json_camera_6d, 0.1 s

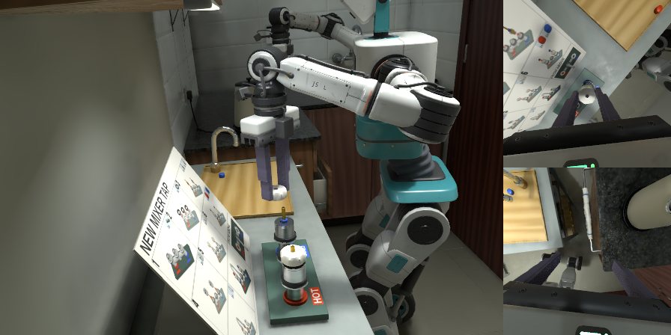R 122 -305 1523, 9 92 37, 20 -38 90, 128. L 50 46 836, 9 93 37, 68 -33 66, 43. Base. Camera 1367, -9 -92 -37
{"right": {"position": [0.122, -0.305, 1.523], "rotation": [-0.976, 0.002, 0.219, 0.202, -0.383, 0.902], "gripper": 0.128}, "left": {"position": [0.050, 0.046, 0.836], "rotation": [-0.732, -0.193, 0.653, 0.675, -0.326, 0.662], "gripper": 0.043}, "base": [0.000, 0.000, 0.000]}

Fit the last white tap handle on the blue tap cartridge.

{"right": {"position": [0.122, -0.305, 1.523], "rotation": [-0.976, 0.002, 0.219, 0.202, -0.383, 0.901], "gripper": 0.128}, "left": {"position": [0.061, 0.060, 0.831], "rotation": [-0.728, -0.203, 0.655, 0.680, -0.334, 0.652], "gripper": 0.034}, "base": [0.000, 0.000, 0.000]}
